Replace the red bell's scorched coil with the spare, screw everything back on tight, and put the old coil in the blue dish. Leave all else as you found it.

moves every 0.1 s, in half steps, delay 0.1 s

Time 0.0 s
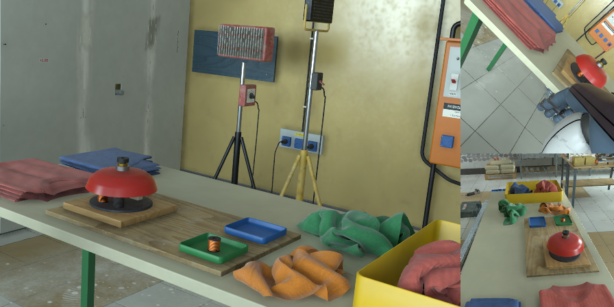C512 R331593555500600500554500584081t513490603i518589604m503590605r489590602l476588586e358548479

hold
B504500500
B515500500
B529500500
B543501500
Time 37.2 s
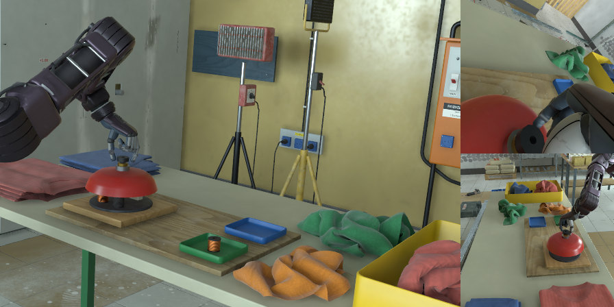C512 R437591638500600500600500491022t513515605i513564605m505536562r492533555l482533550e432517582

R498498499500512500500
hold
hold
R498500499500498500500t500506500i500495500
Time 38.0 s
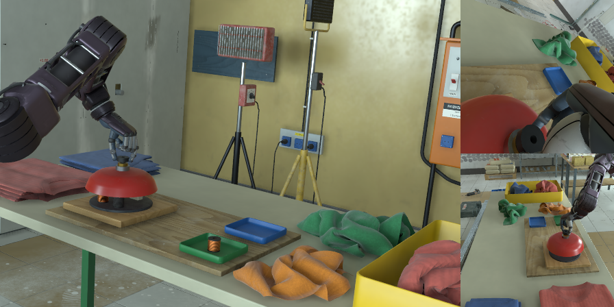C512 R437591638500600500599500489016t513519605i513560606m505536562r492533555l482533550e432517583

R498500499500472500500t501513496i502487496m500500498r500500498l500500498
R500500500500438500500t501519494i503482494m500500497l501500498
R500500500498402499500r500500497l501500498e569488448
R498498499500382500500t501520494i502483495m500500497l501500498e601512434
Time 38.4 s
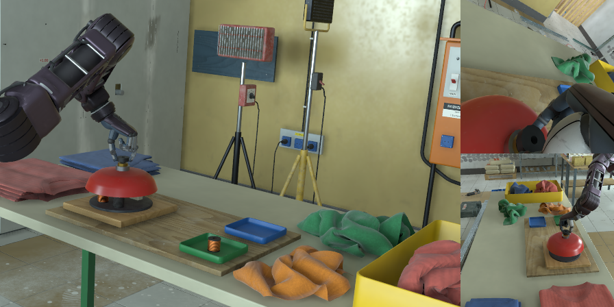C512 R438591638500600500598500522014t513521605i513558605m505536560r492533553l482533548e436515579

R498498499499380502500t501519494m500500497r500500498
R498498499499380502500r500500498l500500498
R498498499500380500500m500500497r500500498l500500498e575526433
R498498499502392501500
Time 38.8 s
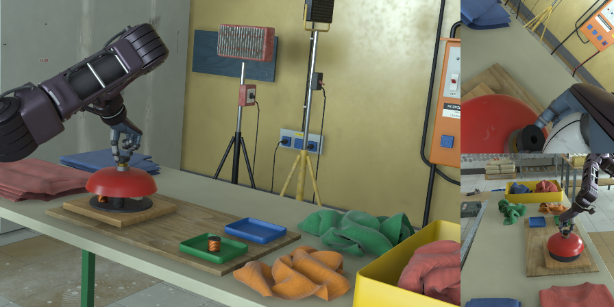C512 R437591638500600499547501588013t513521604i512558605m505536557r492533551l482533546e455518565

R498498499502406501500i503482495m500500497r500500498l500500498
R499498502502414501500e542554473
R499498502500416500500e544580481
R500498500500414500500m500501499r500501499l500501499
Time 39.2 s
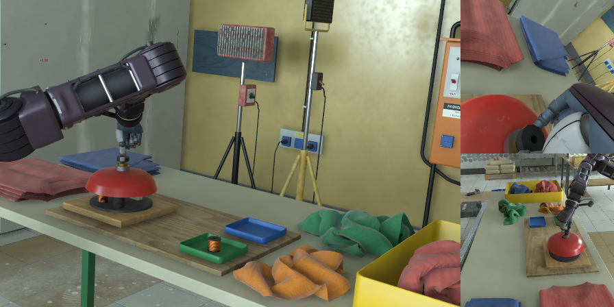C512 R437591638500600500474500597014t513521604i512558605m505536554r492533549l482533544e468531556

R500498500500408500500
R498498499500400500500
R497498501500396500500
R496498500499414502500t499518495i503481494r499501499l500501499
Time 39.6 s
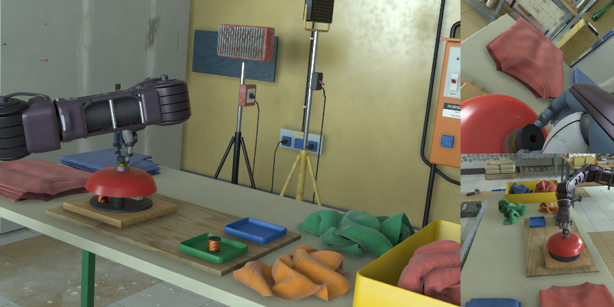C512 R438591638500600500425500566014t514522604i512559605m505537553r492534548l482534543e470543559

R496498500499436502500e471514546
R496498498498448499500e469492540
R496498498499448497500e465486545
R496500500499454497500r500501499e461470538
